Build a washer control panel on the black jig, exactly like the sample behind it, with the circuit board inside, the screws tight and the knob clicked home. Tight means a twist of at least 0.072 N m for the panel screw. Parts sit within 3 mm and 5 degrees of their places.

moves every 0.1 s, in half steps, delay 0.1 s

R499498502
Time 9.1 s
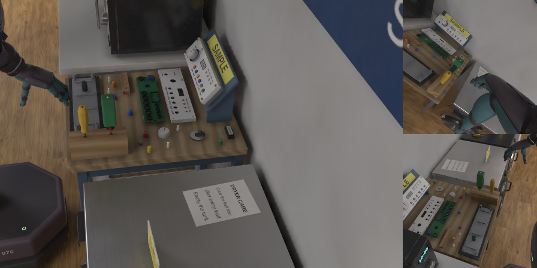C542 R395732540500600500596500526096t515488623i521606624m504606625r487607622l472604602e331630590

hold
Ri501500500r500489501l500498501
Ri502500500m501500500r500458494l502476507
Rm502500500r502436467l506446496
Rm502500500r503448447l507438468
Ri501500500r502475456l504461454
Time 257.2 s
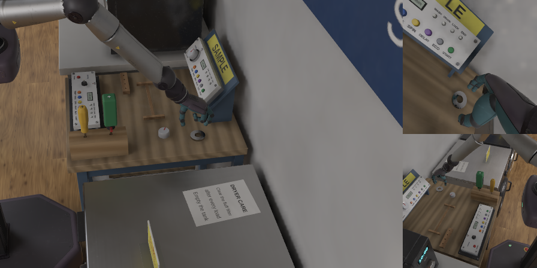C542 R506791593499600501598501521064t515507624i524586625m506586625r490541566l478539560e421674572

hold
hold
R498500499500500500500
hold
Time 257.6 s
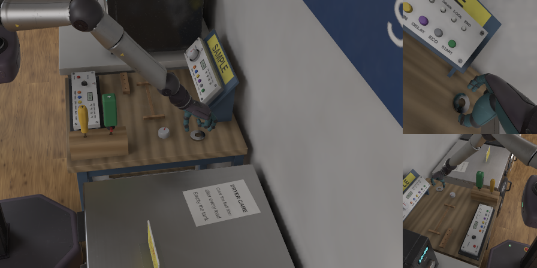C542 R509797593500600500598500520064t515507624i524586625m506586625r490541566l478539560e423680574

R497498501
hold
R497500501
R499506502
R499514502
R497522501
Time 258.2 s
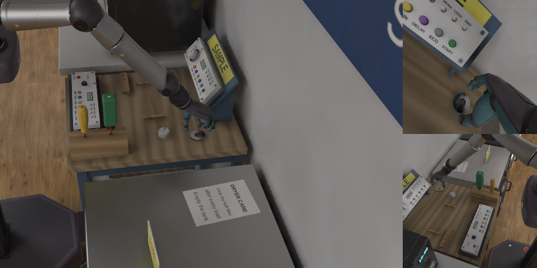C542 R509797593500600500598500520064t515507624i524586625m506586625r490541566l478539560e423681574

R498526499
R498528499
R498524499
hold
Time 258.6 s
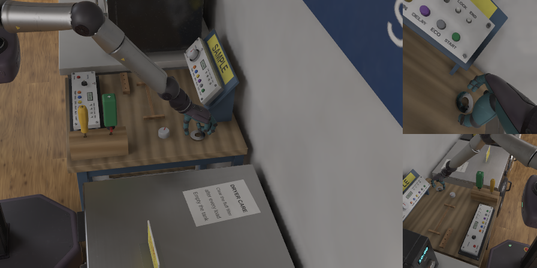C542 R509802593500600500598500520064t515507624i524586625m506586625r490541566l478539560e423685574

hold
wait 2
R497500501
hold
R498502499t500505500i500495500m500495500
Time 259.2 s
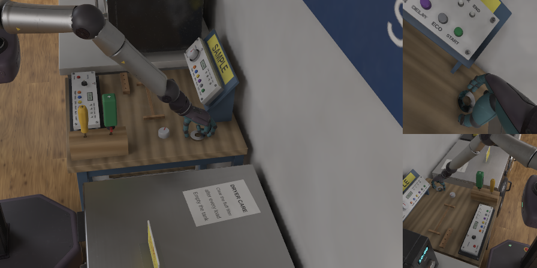C542 R509803593500600500598500520064t515507624i524586625m506586625r490541566l478539560e424686574

R498500499
Ri500495500m500495500
Rt500504500i500495500m500495500
Rt500504500i500495500m500495500
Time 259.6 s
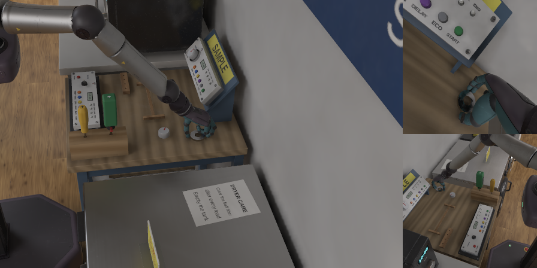C542 R509804593500600500598500520055t515512624i524582625m506582625r490541566l478539560e424687574

Ri500495500m500495500
Rt500499500i500499500m500495500
Rt499500500m500499500
R497500501t500505500i500498500m500499500r500500498l501500499
Rr500500497l501501498
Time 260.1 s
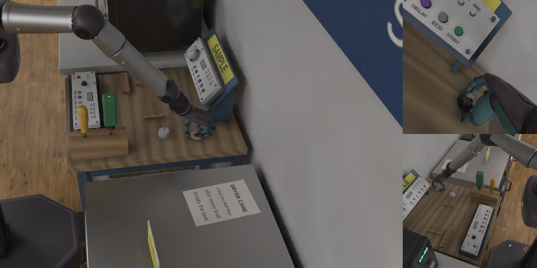C542 R509804593500600500598500520050t515512625i524578625m506577625r490541566l478539560e424687574

R497502501l501500497
Rt500505499i500497499m500498499r500500497
Rr500500497l500500498
hold
R498500499
hold
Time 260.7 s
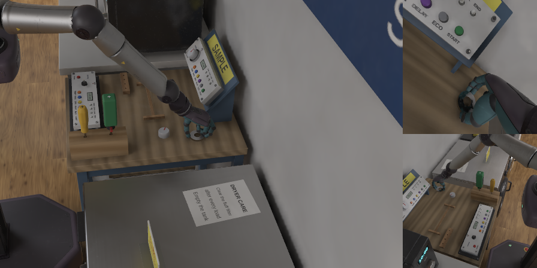C542 R509804593500600500598500520049t515513624i524577625m506577625r490541562l479539556e424687574

hold
R494488501
R488476504
R468466518
R443464531
R417464543
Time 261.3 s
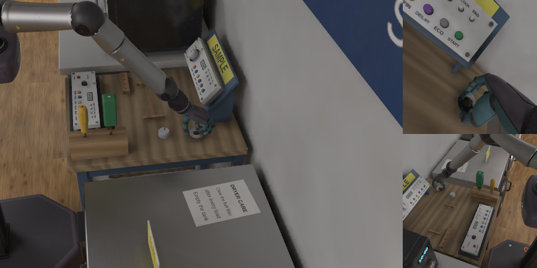C542 R507801594500600500598500520049t515513624i524577625m506577625r490541561l479539556e423683575

R397466552t501506500i499498500r500501499l500501499
R387468557
R384470558
R384474558
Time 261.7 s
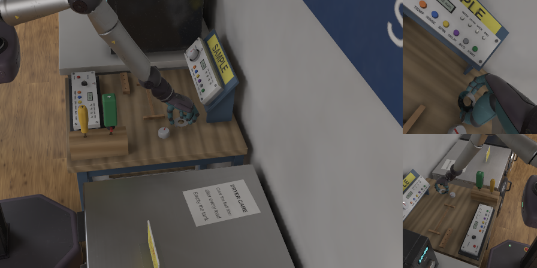C542 R491795603500600500598500520048t515514624i523577625m506577625r490541560l478540555e421668582

R383476559
R383476559
R383476559
R384478558
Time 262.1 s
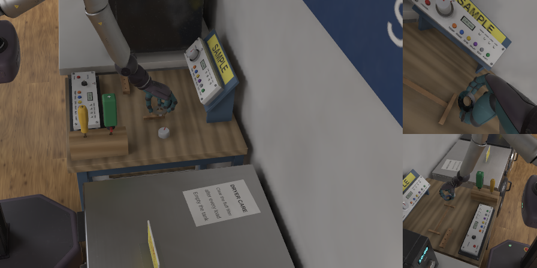C542 R471791613500600500598500520048t515514624i523578625m506577625r490541560l478540555e417657593

R383480559
R383480559
R381482558
R381482558
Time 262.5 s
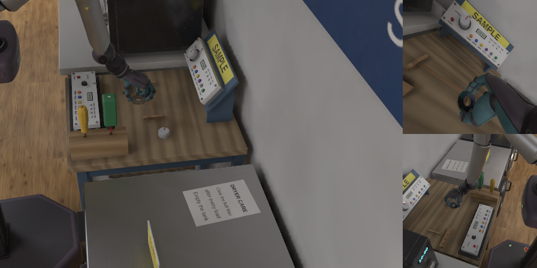C542 R451787624500600500598500520048t515514624i523578625m506577625r490541560l478540555e412649604

R381484558e469482561
R381486558e469486565
R381488558
R381490558
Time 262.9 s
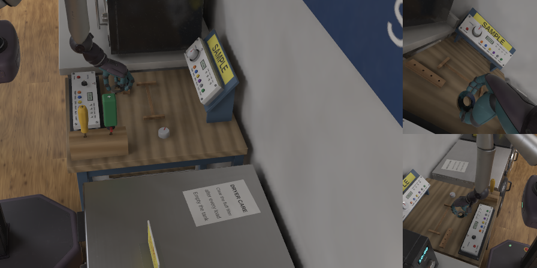C542 R431785635500600500598500520048t515514624i523578625m506577625r490541560l478540555e406646616

R383494559
R385500556
R392506553
R412514540
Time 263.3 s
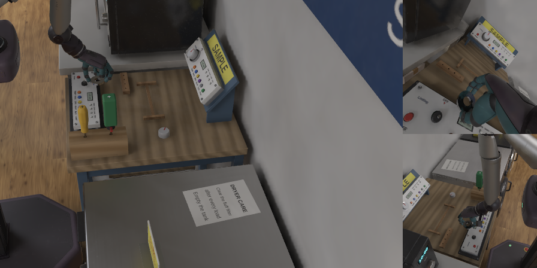C542 R411783645500600500598500520048t515514624i523578625m506577625r490541560l478540555e400646630

R438520528
R465516514
hold
hold
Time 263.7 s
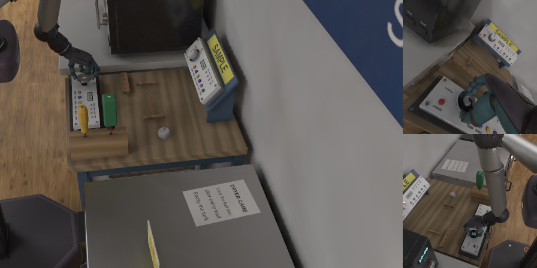C542 R399786651500600500598500520048t515514624i523578625m506577625r490541560l478540555e396651639

hold
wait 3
R500500496
hold
hold
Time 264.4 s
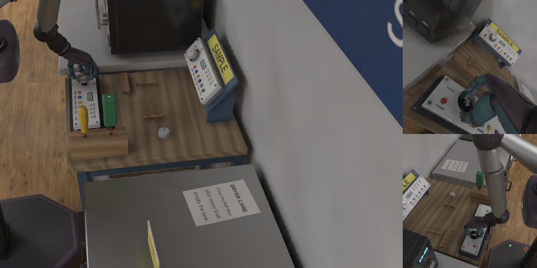C542 R399787652500600500598500520048t515514624i523578625m506577625r490541560l478540555e396651640

hold
R499504497501500503500
R501510498
R502518497
R501522498
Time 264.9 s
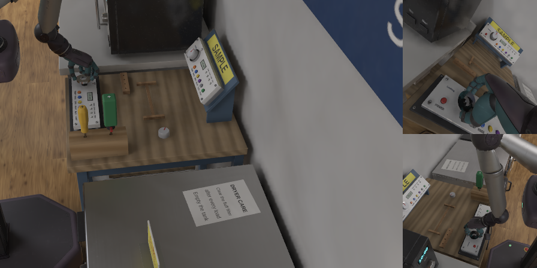C542 R399788651499600500598501520048t515514624i523578625m506577625r490541560l478540555e397652639

R499522497
R498522499t500504500i500498500m500499500
Rt500501500i500499500
Rt500499500i500501500m500501500
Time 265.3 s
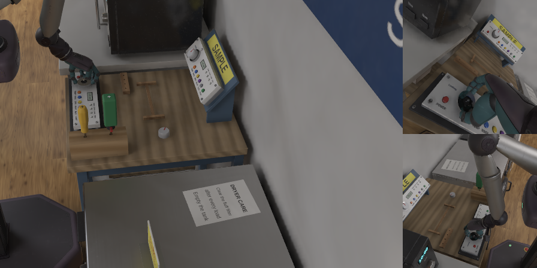C542 R399792651499600500598501520049t515514624i523578625m506578625r490541560l478540555e399656641

R498500496t500497500i500503500m500503500
Rt500496500i500504500m500504500
Rt500497500i500504500m500504500
R499500497t500499500r500500502l500500502
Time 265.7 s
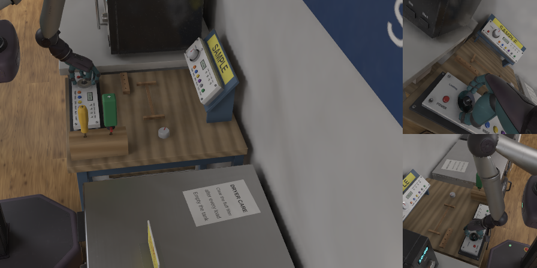C542 R399792651499600500598501520055t515510624i523581625m506581625r490541560l478540555e399657641

Rm500502500r500498503l501499503
Ri500501500r500499505
Rr500499503l501499503
Rr500500502l500500502
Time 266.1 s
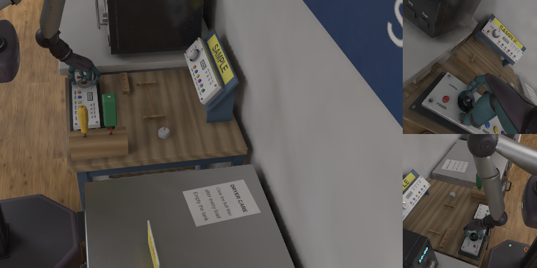C542 R399793651499600500598501520058t515510624i523583625m506583625r490540564l479539558e399657641

Rr500500501
Rl500500501
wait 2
R499486497
R503472495500498500500i500499500
R517468484500496500500t500505500i500497500m500498500r500500499l500500499
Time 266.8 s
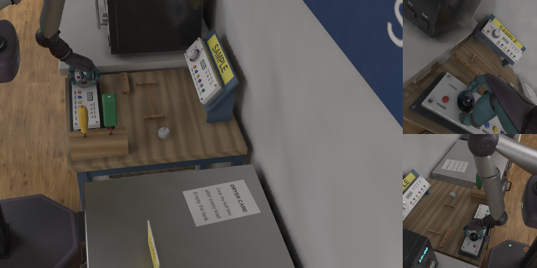C542 R399792651499600500598501520058t515510624i523583625m506583625r490540566l479539560e399657641

R537472471500492500500t500503500m500497500r500500501l501500500
R563480452500488500500t500504500m500498500r500500499l500500499
R587484436500484500500t499500500m500500501r500500501l500500501
R597488426500482500500m500499500
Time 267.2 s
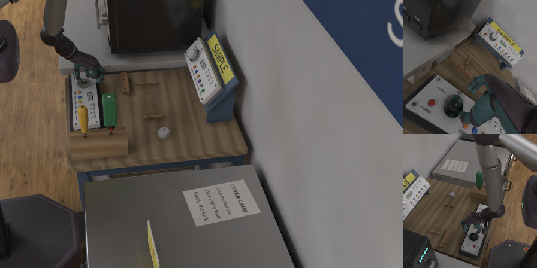C542 R406787646499600500597501525052t515514625i523580625m506581625r490540565l479539559e400651634

R602492422501482498500m500499500
R603496421501480498500
R603498421501480498500
R604500419500480500500
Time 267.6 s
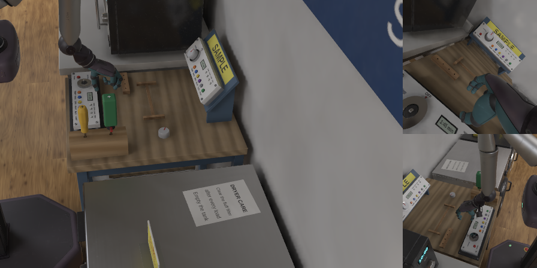C542 R424786633499600500593501536052t515513625i523580625m506580625r490540566l478539560e407647617

R603502421500482500500
R603502421501482498500
R603504421501480498500
R603506421501480498500e511532354
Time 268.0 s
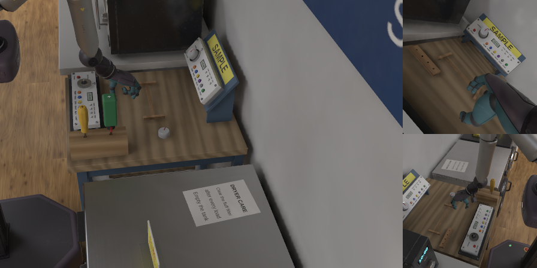C542 R443787620499600500588501547052t515513625i523580625m506580625r490540566l478539560e412648597

R603510421501480498500e505546343
R602514422501480498500e496566328
R602516422501480498500e483594308
R601522424501482498500e462638288
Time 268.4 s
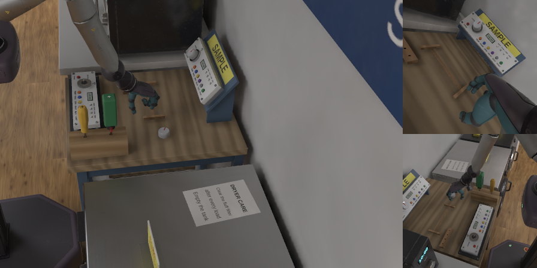C542 R460789607499600500582501558052t515513625i523580625m506580625r490540566l478539560e413655570

R596526425499484497500e446674299
R577528437499488497500e444672348
R552528454499490497500e459636411
R526520476t501500500e479580461
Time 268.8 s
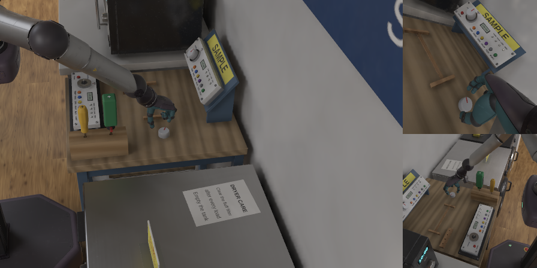C542 R476794595499600500576501565052t514513625i523580625m506580625r490540566l478539560e406680537

Re495534490
R502502501
hold
hold
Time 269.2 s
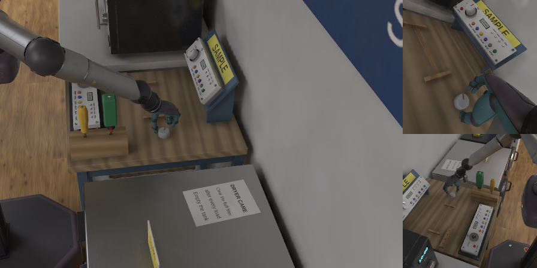C542 R478796593500600500575500567052t515513625i523580625m506580625r490540566l478539560e403690532

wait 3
R496498502
R495498504
hold
hold
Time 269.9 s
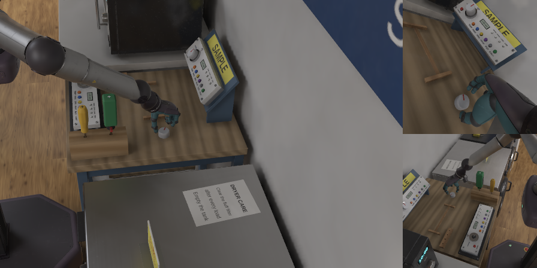C542 R478796594500600500575500566052t515513625i523580625m506580625r490540566l478539560e403690533

hold
R499502502
R499508502
R499516502
R500524500
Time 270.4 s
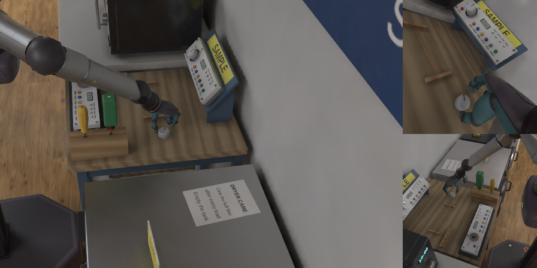C542 R478797594500600500575500567052t515513625i523580625m506580625r490540566l478539560e403690533

R497526501
R497526501
R497518501
hold
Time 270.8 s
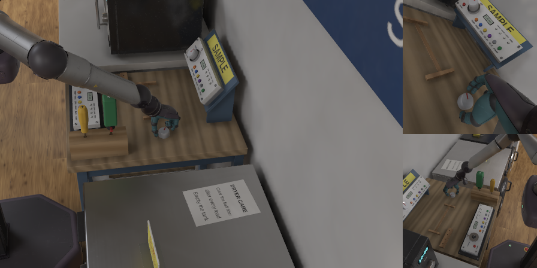C542 R478801594500600500575500567052t515513625i523580625m506580625r490540566l478539560e404694534

hold
Rt500505500i500495500m500495500
hold
Rt500505500i500495500m500495500
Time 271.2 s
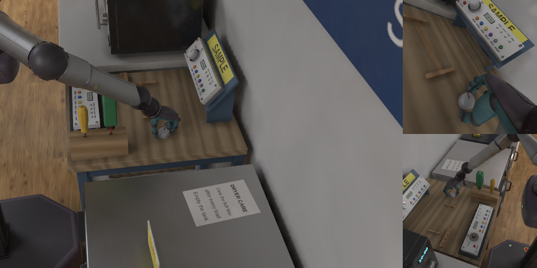C542 R478803594500600500575500566048t515515625i523578625m506578625r490540566l478539560e404695534

Rt500504500i500495500m500495500
Rt500504500m500495500
Rt500504500i500496500m500495500
Rt499504500i500496500m500495500
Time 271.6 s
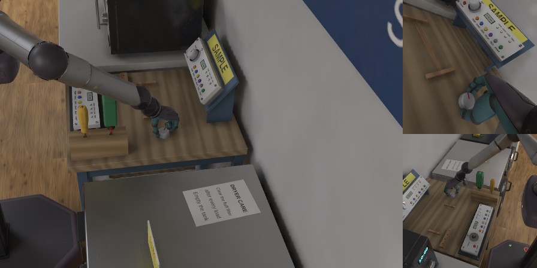C542 R478803594500600500575500567037t516520625i523572625m506572625r490540566l478539560e404695534

Rt499500500i500496500m501500500
Rt500507499i500498500m500497499l500500499
Rt502523494i499491498m500490496r500500497l501500498
Rt504537486i498484495m499483493l501500497
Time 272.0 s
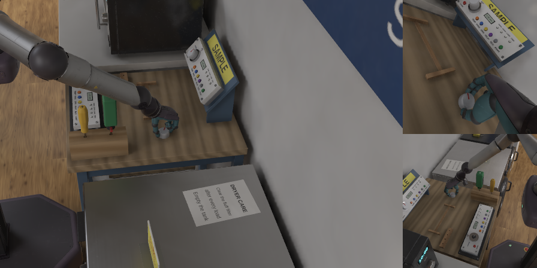C542 R478803594500600500575500567034t515521625i524570625m506570625r490540566l478539560e404695534

Rt504540484i498481494m499481492r500500497
Rt504539484i498479493m499479492r500500497l501500497
Rr500500497
Rr500500497l501500498
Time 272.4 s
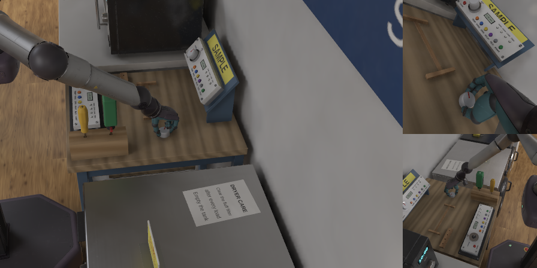C542 R478803594500600500575500567030t516525624i524569625m506569625r490540562l479539556e404695534

Rr500500497l500500498
hold
Rr500501497l500500498
hold
R497488501
R497474501503502499500r499501499l500501499
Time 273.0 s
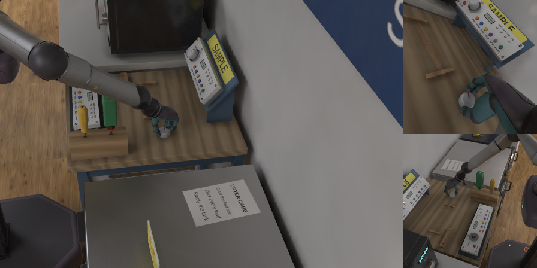C542 R478803594500600500575500567029t515524624i525569625m506569625r491540558l479539553e404695534

R486456510500510500500
R464444527500520500500
R441440546500526500500r500501499l500501499
R428446552500530500500e553310714
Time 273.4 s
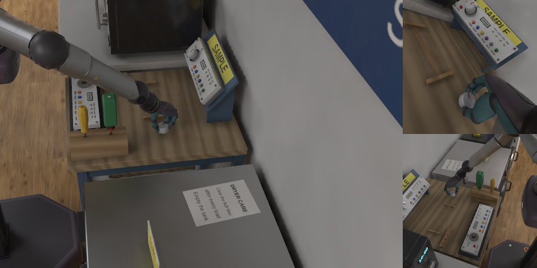C542 R476797596500600500578500563029t515524624i525569625m506569625r490541557l479540552e407683539

R425450552500534500500e528354717
R418456553500538500500t505538484r500502499l500501499e505394705
R407462560498540499500e488418697
R400468567497540501500e474438686
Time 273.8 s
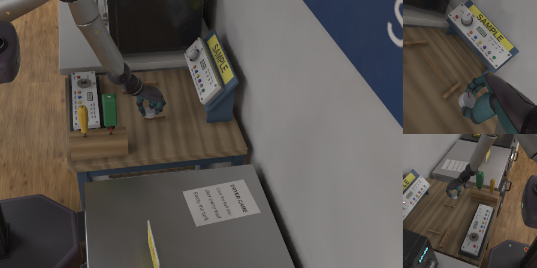C542 R463789606500600501588500547029t516524624i525569625m506569625r490542556l478541551e414654575

R396474569497540501500
R394478573497540501500
R391482574499540502500
R391486574499540502500
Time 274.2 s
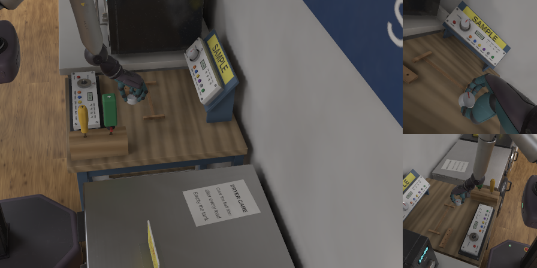C542 R447783618500600501597499524029t517524624i525569625m506568625r490543556l478542551e408645605

R389490572499540502500
R389494572498540503500
R388496574498540503500
R387500576499540502500
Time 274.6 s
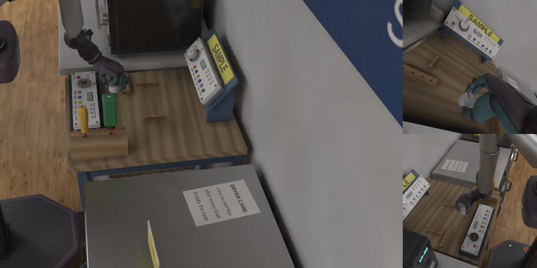C542 R429781630501600501600499499029t517524624i525569625m506568625r490543556l478542551e396641629

R387504576499538502500e406504599
R391512574499538502500e419510581
R398518569499536502500
R418526553501532503500
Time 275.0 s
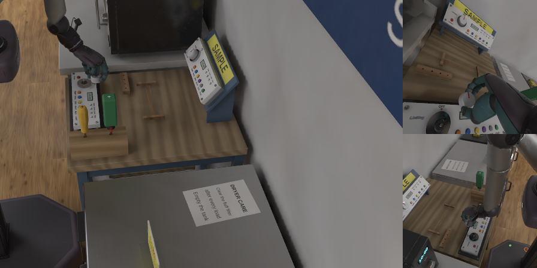C542 R410781644501600500597499476029t517524624i525569625m506568625r490543556l478542551e380641646

R441530534501524503500
R466524517501514503500
R485512505499506502500t503538484i496479493m500481492
hold
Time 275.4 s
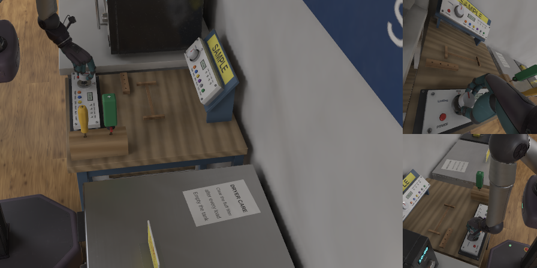C542 R399785651500600500592500461029t517524624i525569625m506568625r490543556l478542551e375646654

hold
hold
hold
Rt501532489i498483495m500485495
Rt500527491i498485496m500487495
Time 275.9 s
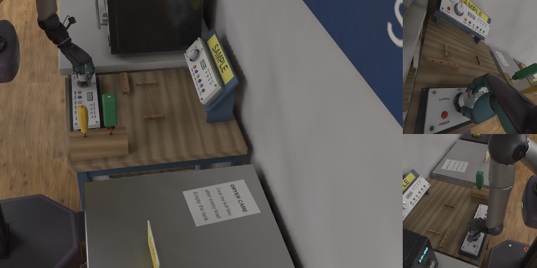C542 R399786652500600500592500461030t517524624i523569625m506568625r490543556l478542551e375646654

R500500496
Rm500486495
hold
hold
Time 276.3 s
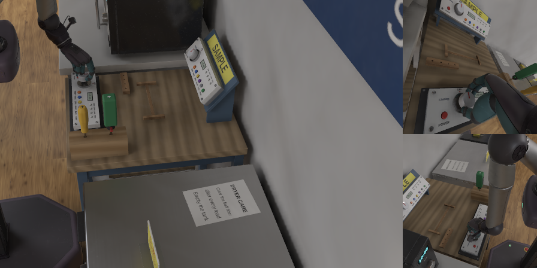C542 R399786651500600500592500461030t515524624i523569625m506569625r490543556l478542551e375647654

hold
R499502497501500498500
R498504496501498498500
R498508496
R498512496501498498500
R499514497
